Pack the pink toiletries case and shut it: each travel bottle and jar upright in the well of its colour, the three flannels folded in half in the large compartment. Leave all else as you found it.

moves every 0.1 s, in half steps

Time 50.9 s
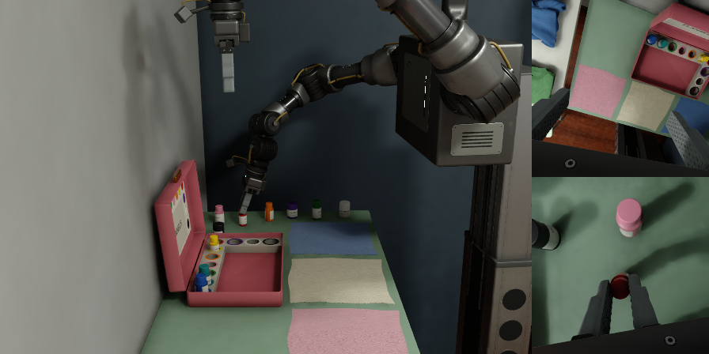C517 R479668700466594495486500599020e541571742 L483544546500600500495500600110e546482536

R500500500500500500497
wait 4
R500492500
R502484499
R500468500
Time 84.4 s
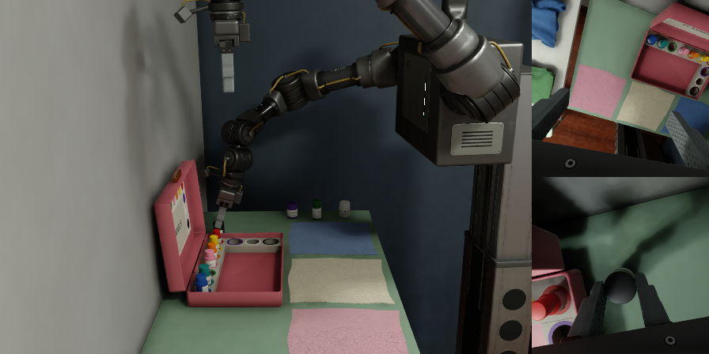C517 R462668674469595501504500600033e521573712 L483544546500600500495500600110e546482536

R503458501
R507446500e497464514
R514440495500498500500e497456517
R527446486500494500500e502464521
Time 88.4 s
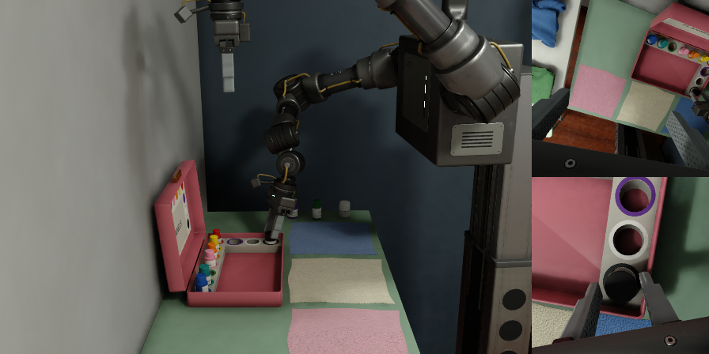C517 R502668650471595490468500595043e523576713 L483544546500600500495500600110e546482536

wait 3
R500494500 L500494500
R500482500e501482502 L500482500e500482500
R500466500e501466502 L500466500e501462497
R500452500e501454502 L502452499e502452499
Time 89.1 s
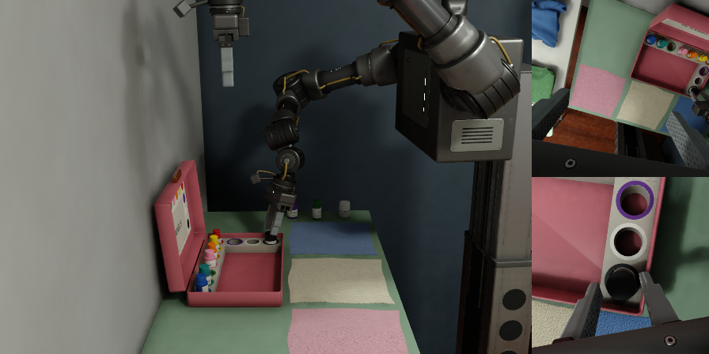C517 R502664650471595490468500595043e523572714 L482540546500600500495500600110e546478537

R503448501e498452501 L503448498e502454506
R501450502e498452501 L502450499e500456507
R500460500e500458500 L500460500e499458498
R500478500e502474499 L498476501e498468489
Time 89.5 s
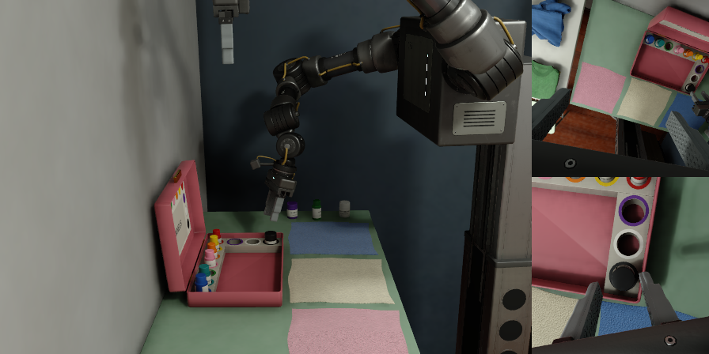C517 R502654650471595490468500595043e523562714 L483530546500600500495500600110e547469537

Re502490499 L498492501
hold
hold
hold
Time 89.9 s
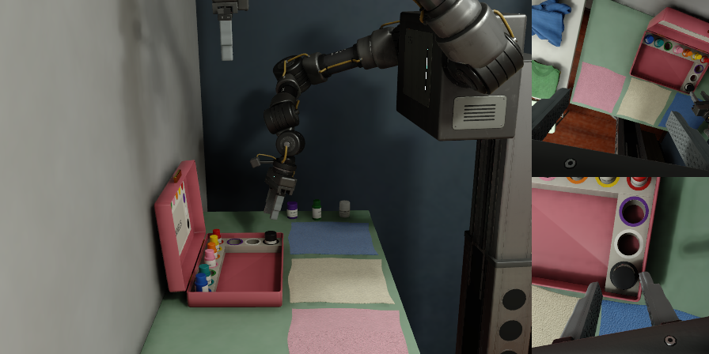C517 R502653650471595490468500595043e523561714 L483529546500600500495500600110e546467536

hold
R504500509500502500500
R507502522500504500500
R511506541501508497500
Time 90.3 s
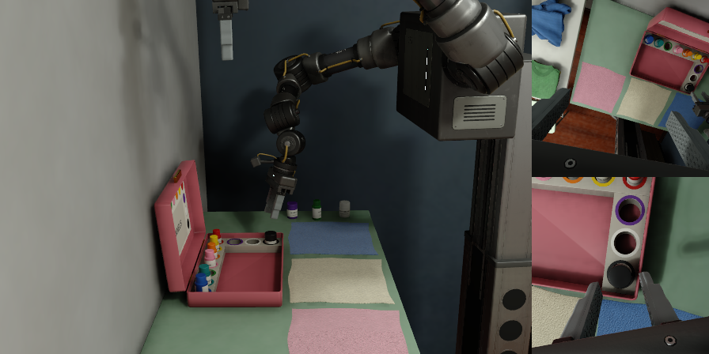C517 R503654652471595491469500595043e524561715 L483529546500600500495500600110e546467536

R516508559499512496503
R523508576499516496500
R527510586499516496500e539492565
R526512589501516494500
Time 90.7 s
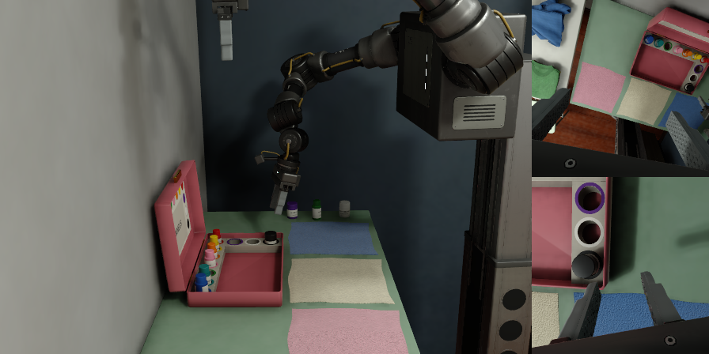C517 R507655667473596493479501598046e531561728 L483529546500600500495500600110e546467536

R525512590501518494500
R526512589501518494500
R526510589501518494503
R527510590501518494500e553486556
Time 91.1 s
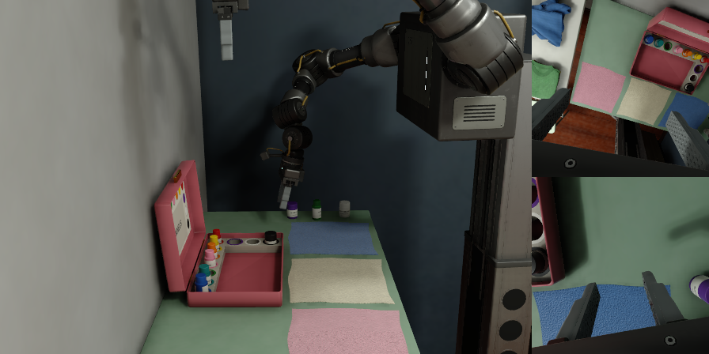C517 R512658686477597497492501600049e541560741 L483529546500600500495500600110e546467537

R526512589501518494500e552484552
R525510587501518494500e553484549
R524512585501516494500e552486545
R523516576501516494500
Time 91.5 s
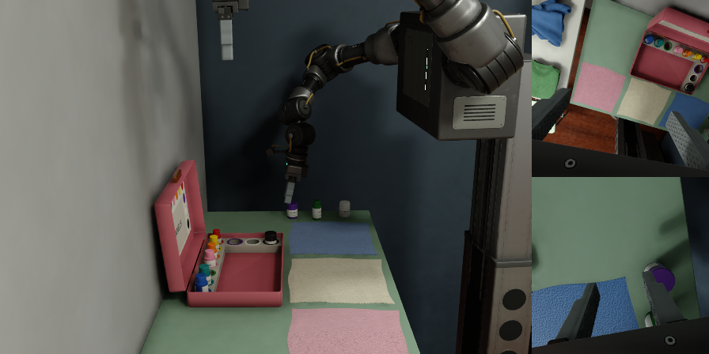C517 R517660705480598501505500600049e552556751 L483529546500600500495500600110e546467536

R519522564499514496503
R515528543501508497500
R508532526502504499500
R502530511500502500500
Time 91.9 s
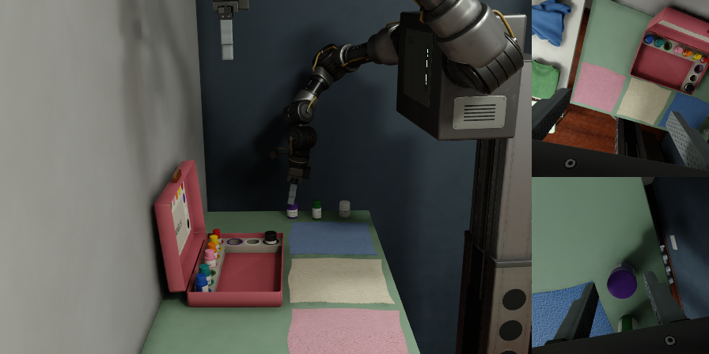C517 R521666715483599502512500599052e558558755 L483529546500600500495500600110e546467536

R499524503
R499516498
R501510497 L502500499
hold
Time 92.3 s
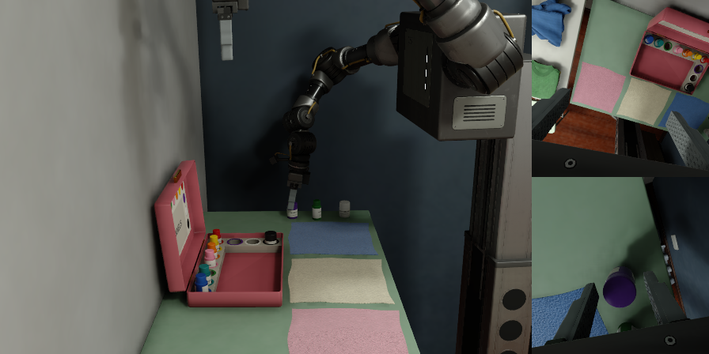C517 R520670715483598502513500599052e558560754 L483529546500600500495500600110e546467536

hold
hold
R500500500500500500497
hold
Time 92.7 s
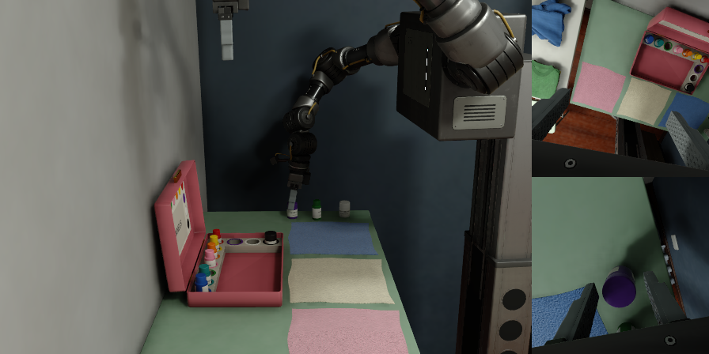C517 R521671715483598502513500599050e558560754 L483529546500600500495500600110e546467536

hold
R500498500500500500497
hold
R500500500500500500497
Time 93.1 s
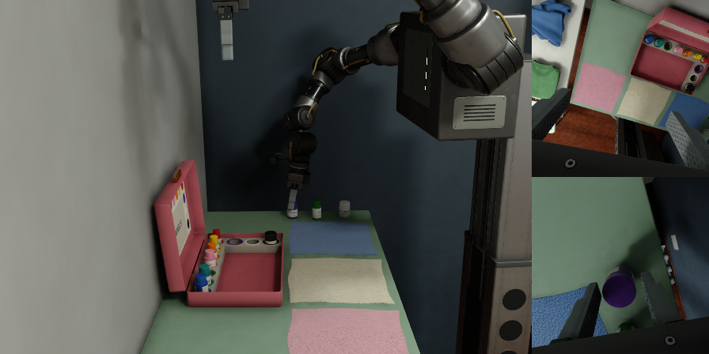C517 R520670715483598502513500599043e558560754 L483529546500600500495500600110e546467536

hold
R500500500500500500497
hold
R500500500500500500497
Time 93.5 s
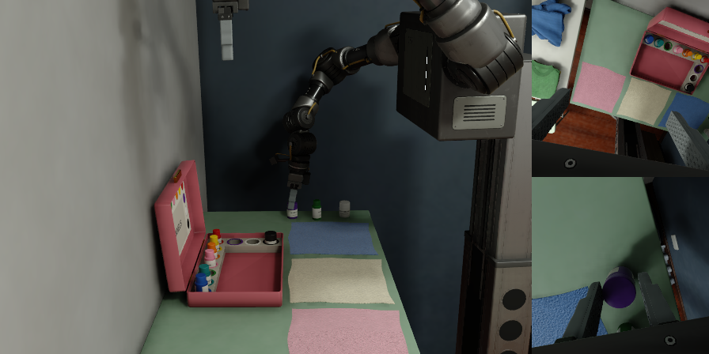C517 R520671715483598502513500599037e558560754 L483529546500600500495500600110e546467536

hold
R502500499500500500497
hold
R500498500500500500497
hold
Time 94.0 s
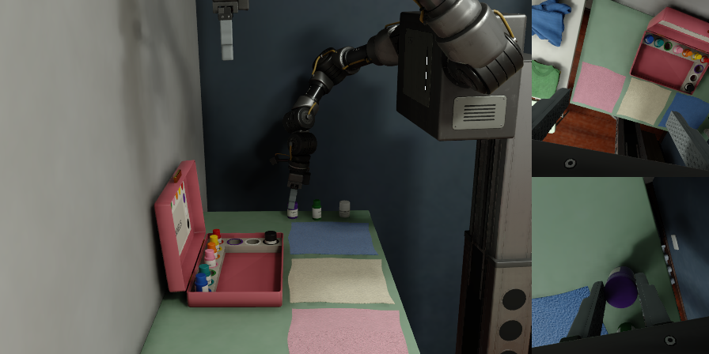C517 R520670715483598502513500599034e558560754 L483529546500600500495500600110e546467536

R500500500500500500497
R500500500500500500497
R500500500500500500497
R500498500500500500497
hold
R502500499500500500497
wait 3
R502500499
hold
hold
